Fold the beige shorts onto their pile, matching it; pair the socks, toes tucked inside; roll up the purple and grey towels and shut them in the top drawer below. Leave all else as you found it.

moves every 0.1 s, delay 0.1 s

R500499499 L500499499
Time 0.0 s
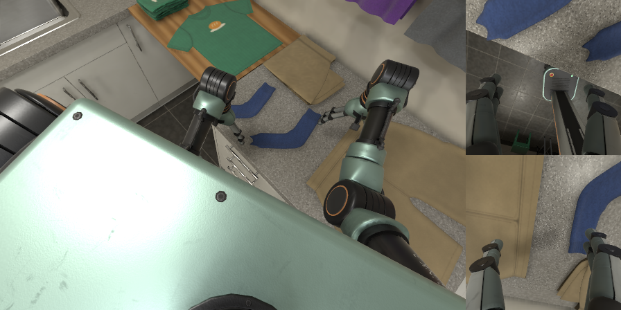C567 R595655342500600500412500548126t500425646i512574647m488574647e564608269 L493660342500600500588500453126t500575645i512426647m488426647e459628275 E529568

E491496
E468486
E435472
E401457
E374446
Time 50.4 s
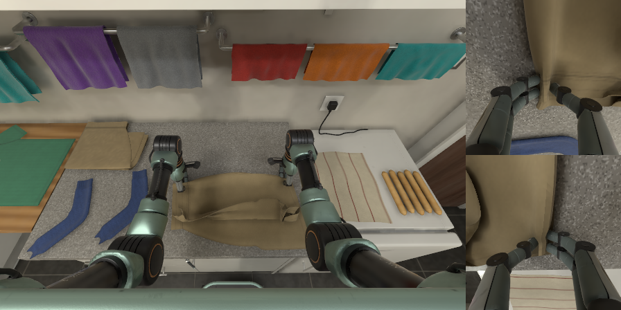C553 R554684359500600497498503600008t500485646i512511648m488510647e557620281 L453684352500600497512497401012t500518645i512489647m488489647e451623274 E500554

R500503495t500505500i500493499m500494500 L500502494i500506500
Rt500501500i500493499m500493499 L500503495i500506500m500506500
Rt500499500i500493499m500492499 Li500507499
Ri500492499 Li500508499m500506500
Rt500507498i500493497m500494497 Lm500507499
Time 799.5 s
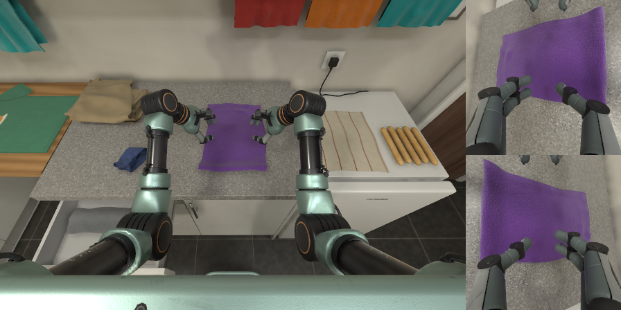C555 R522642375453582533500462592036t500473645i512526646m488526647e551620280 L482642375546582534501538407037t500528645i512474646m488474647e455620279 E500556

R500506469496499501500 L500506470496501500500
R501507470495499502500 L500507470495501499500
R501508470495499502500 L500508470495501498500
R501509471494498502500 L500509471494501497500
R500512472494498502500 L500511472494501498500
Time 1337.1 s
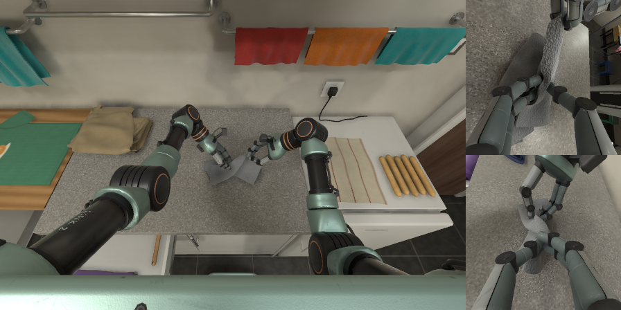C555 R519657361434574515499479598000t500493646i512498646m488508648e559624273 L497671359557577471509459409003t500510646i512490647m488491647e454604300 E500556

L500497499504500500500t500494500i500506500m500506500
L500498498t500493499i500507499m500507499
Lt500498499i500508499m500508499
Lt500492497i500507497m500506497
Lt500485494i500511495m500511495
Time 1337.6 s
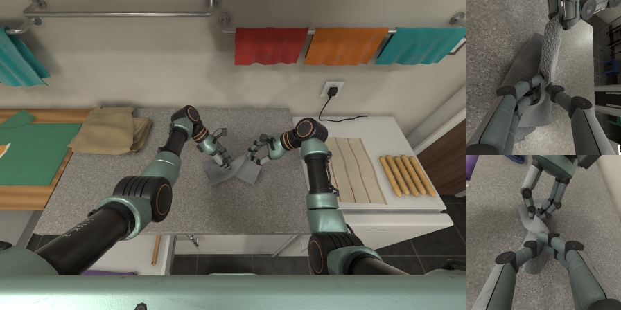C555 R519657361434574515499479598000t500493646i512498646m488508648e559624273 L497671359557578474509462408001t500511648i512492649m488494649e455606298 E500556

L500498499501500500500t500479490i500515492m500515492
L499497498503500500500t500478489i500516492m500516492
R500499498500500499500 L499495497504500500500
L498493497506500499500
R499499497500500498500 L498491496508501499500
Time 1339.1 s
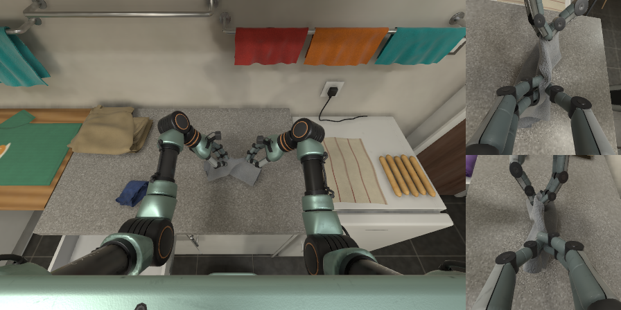C555 R518658358438578513499483598000t500493646i512498646m488508648e556624271 L493661357559581500505496400000t500508647i512493648m488493648e456621276 E500556

R498500493 L495493493508502499500
R498500493499501499500 L495496493507502499500
R498501492499501500500 L495498492506501499500
R498502490499500501500 L496499491504501499500
R499502489 L496499490503501499500
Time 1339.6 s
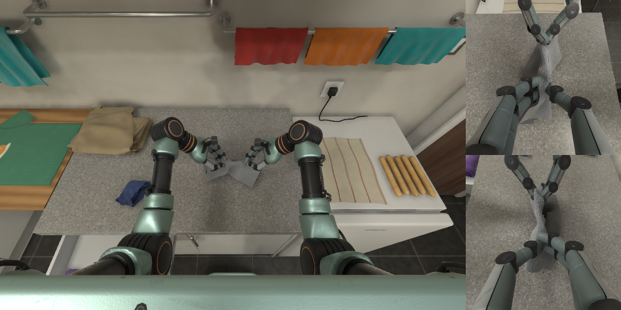C555 R517659355439579512500484599000t500493646i512498646m488508648e554625268 L491659354560579508502509400000t500508647i512492648m488493648e455624269 E500556

R500502490 L496499490502501499500
R499502490499500501500 L496500490502501499500
R499501490 L497501491
R499501490 L497502491501500499500
R500502490 L497502491502500499500
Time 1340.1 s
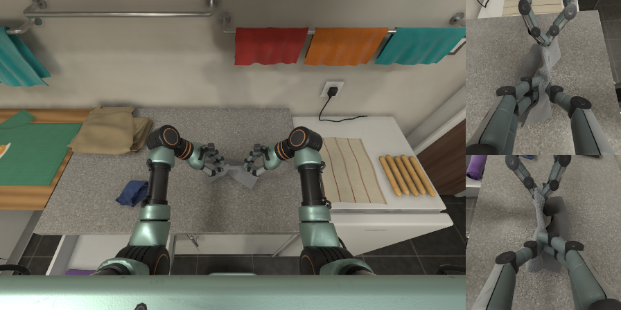C555 R516660350438578511499485599000t500493646i512498646m488508648e553626264 L490659349562578510501512401000t500508647i512492648m488493648e454626264 E500556

R500501491500500501500 L497502492
R500501493 L498500495501501499500
hold
L499500498
hold
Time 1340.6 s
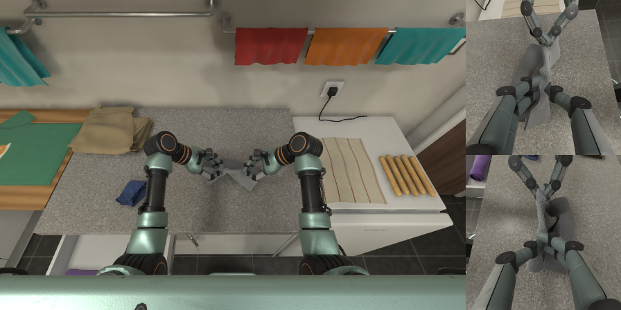C555 R515661347437577511500486599000t500493646i512498646m488508648e553627262 L489660347563577512501514401000t500508647i512492648m488493648e453627262 E500556

hold
L499498499
hold
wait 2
R501501497 L499501497
R501503494499500500500 L498503494
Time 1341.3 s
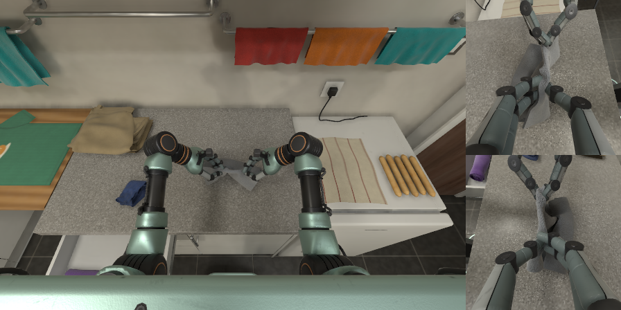C555 R515661347437577511499486599000t500493646i512498646m488508648e553627261 L489661347563577511501514401000t500508647i512492648m488493648e453627261 E500556

R500506492 L498506492499500500500
R500508491 L497508490
R501510490499500499500 L498510490499500500500
R501511491 L498510491499500500500
R501512493499500499500 L499511493498500501500i500517492
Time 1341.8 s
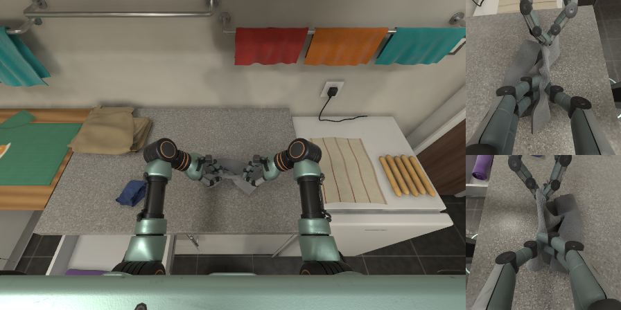C555 R515666343437577509499487599000t500493646i512498646m488508648e553628258 L489665343563577510501513401000t500508647i512492648m488493648e453628257 E500556

R501512494498500498500 L499512493498500502500
R501513494498500498500 L499512494498500502500
R501513494498501498500 L499512494498500502500
R501510496499501498500 L499509496
R501506498499500498500 L499506497499500501500
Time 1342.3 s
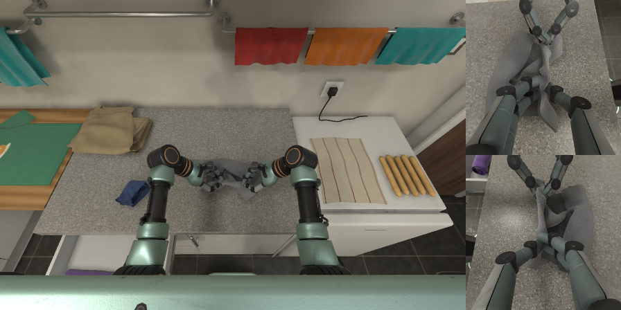C555 R515672340439579507500490600000t500493646i512498646m488508648e552628256 L489672340561579508500510400000t500508647i512492648m488493648e454628256 E500556

R502503498
R502501499 L499501499
hold
hold
B499500500
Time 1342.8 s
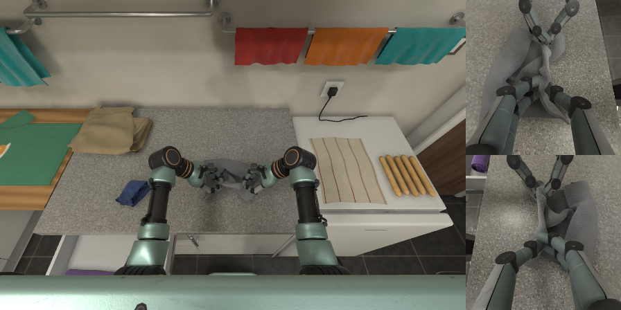C555 R515673340440580506499491600000t500493646i512498646m488508648e552628257 L489673340560580508501509400000t500508647i512492648m488493648e454628256 E500556

B491500500
B476500500
B460500501
B452500501
B453500501
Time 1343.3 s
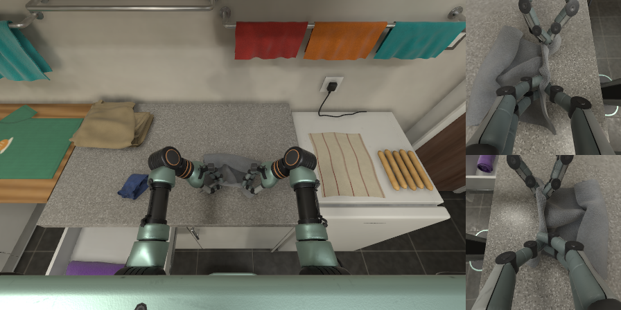C555 R515673339440580506499491600000t500493646i512498646m488508648e551628254 L489673338560580507500509400000t500508647i512492648m488493648e454628253 E500556

B465500501
B482500501
hold
hold
hold
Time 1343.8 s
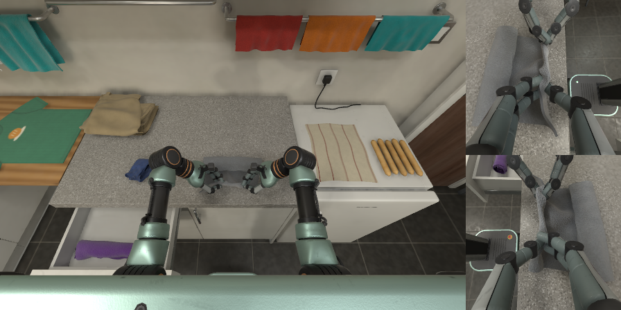C555 R515673341440580506499491600000t500493646i512498646m488508648e552628257 L489673340560580508501509400000t500508647i512492648m488493648e454628256 E500556

hold
hold
hold
hold
hold
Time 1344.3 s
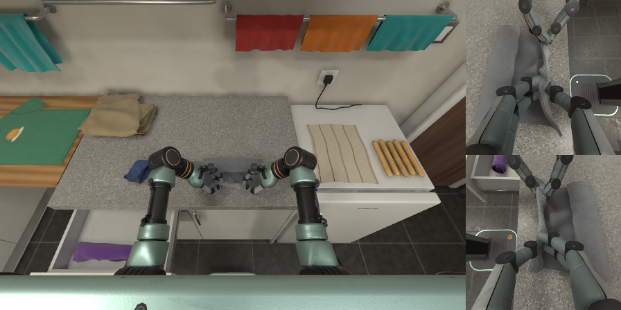C555 R515673341440580507499491600000t500493646i512498646m488508648e552628258 L489672340560580508501510400000t500508647i512492648m488493648e454628257 E500556

hold
hold
R500498497 L500498497
R500498496 L500498496
R501499497
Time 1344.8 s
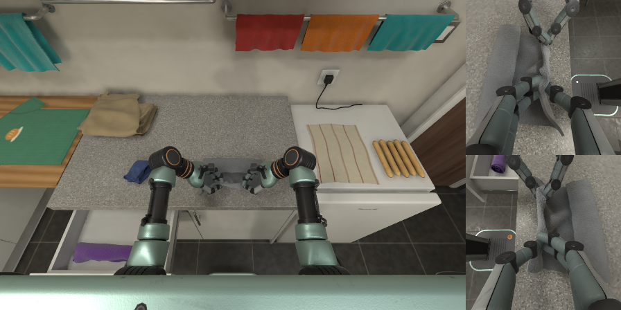C555 R515673340440580506499491600000t500493646i512498646m488508648e551628256 L489673340560580508501509400000t500508647i512492648m488493648e454628255 E500556

R502501497 L499501497
R502503496499500501500 L499503496
R502504494 L499504494499500499500
R502504492 L499504492
R502504491499500501500 L498505491499500499500
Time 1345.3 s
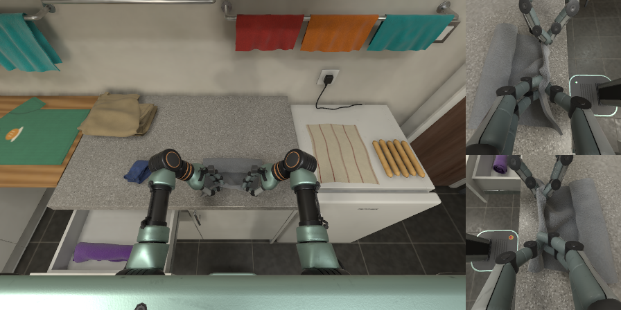C555 R515674338439579506499492600000t500493646i512498646m488508648e552628254 L489674337561579507501508400000t500508647i512492648m488493648e454628253 E500556

R502505491 L498505491499500499500
R502507492 L499506492
R501507493499501500500 L499507493499501500500
R501507493 L499507494498501500500
R501507494 L499507494
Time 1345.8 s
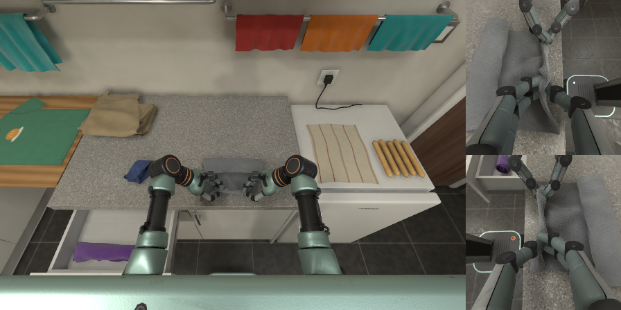C555 R515678334438578505500494600000t500493646i512498646m488508648e553629252 L489678334561579505500506400000t500508647i512492648m488493648e453629252 E500556

R502508494 L499507494
R502507494499500499500 L499507494
R502506495 L499505495
R501504497m500484492 L499503497499500500500
R501502498500500500500
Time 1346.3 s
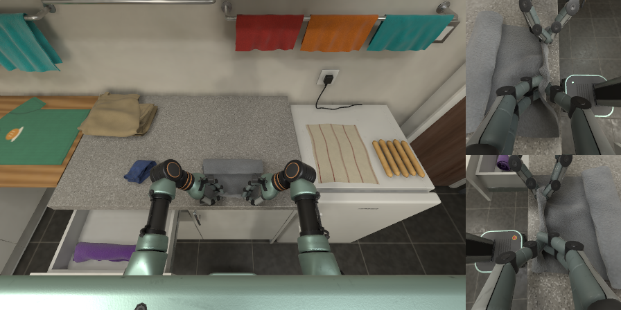C555 R515681332439579504500495600000t500493646i512498646m488508648e553629250 L489681332561579504500505400000t500508647i512492648m488493648e453629250 E500556

hold
hold
R502500498t500515492i500493496m500487494 L498500497t500483491i500514493m500514493
R502501496t500497498i500511501m500503498 L498500496t500501497i500497498m500496498
R502501495499500500500t500478501i500529503m500525500 L498500495499500500500t500527500i500475500m500472500
R502501495t500465501i500543502m500531500 L498500495t500534500i500469500m500466500
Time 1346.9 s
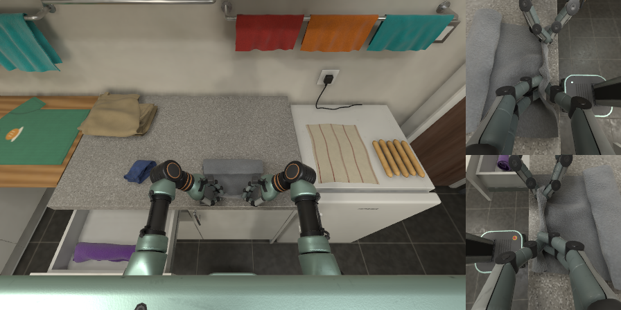C555 R516682331438579503500495600005t500488645i512507647m488514647e553629250 L489682331561579504500505400011t500514646i512486647m488487647e453629250 E500556

R501499496499500500500t500467501m500529500 L499499496t500534500i500471500m500471500
R501497497t500478498i500524498m500520498 L499497496499500500500i500480498m500481498
R501496498 L499496497t500509499
R501495498 L500496498i500495499
R500495498t500498500m500502500 L500495498
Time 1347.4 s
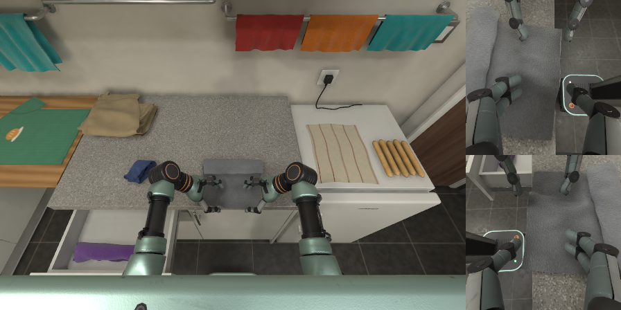C555 R516681330438579503500496600074t500454645i512544647m488545646e554629249 L488681330561579503500503400075t500547646i512455647m488455647e452629249 E500556

R500495498 L500495498
R500496498 L499495499
R501495499 L499495499
R501492501 L499492501
R502489504501500499500 L499489504501500500500
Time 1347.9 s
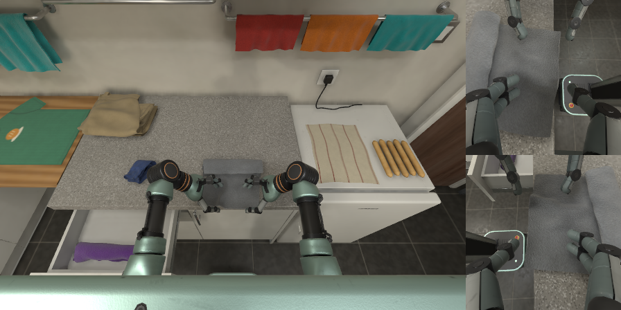C555 R517679330438579503500496600076t500452645i512546647m488546647e554629249 L488679330561579503500503400076t500547646i512454647m488454646e452629249 E500556

R502486509 L498486510501500501500
R503485515501500499500 L497485514501500501500
R504487519501500498500 L496488518501500502500
R504491520501500497500 L496491521501500503500
R503494522501500497500 L497493522501500503500
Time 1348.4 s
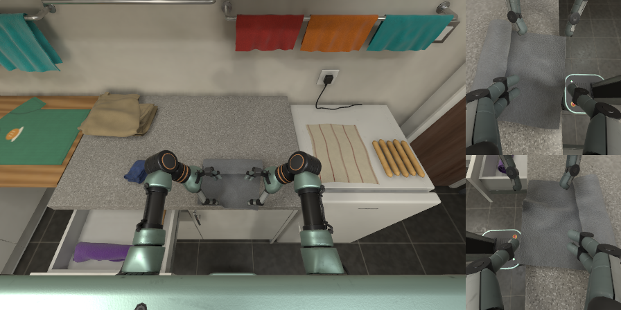C555 R518673337440580504500495600076t500452645i512546647m488546647e554628256 L486673337559580504500505400076t500547646i512454647m488454646e452628256 E500556

R503495522501500496500 L497495521501499503500
R504496522501501496500 L497496521501499504500
R503496521501501496500 L497497522501500504500
R503497521501500496500 L498497522501500504500
R502497522501500496500 L498498522501500504500
